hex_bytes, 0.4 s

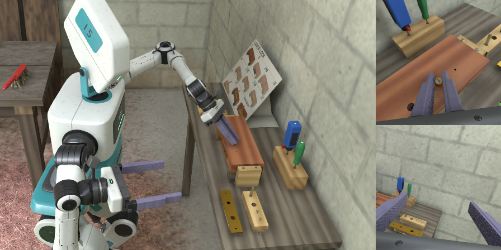R 3 763 803, 93 7 35, 36 -6 -93, 128. L 262 1005 1311, 65 70 -32, -44 0 -90, 16. Base. Camera 1944, 4 58 81, 100 -7 0

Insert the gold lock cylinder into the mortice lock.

8008008008008008000007FD80080680180D7FFC46800800800
